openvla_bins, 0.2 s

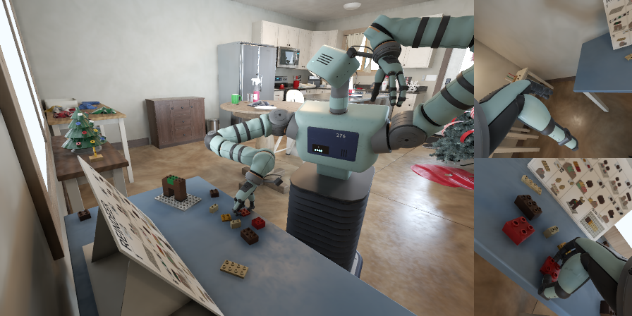R 23 197 787, -1 94 34, -81 20 -56, 17, tips 14 18 91, 14 58 91, 5 37 55. L 393 -155 599, 0 94 34, 2 -34 94, 81, tips 13 10 103, 18 -89 104, 3 -90 105. Base. Camera 1194, 0 -94 -34

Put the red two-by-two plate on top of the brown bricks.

116 113 126 129 125 126 5 128 128 128 128 128 128 128 128 128 128 128 128 128 128 128 255 128 128 128 128 128 128 128 128 128 128 128 128
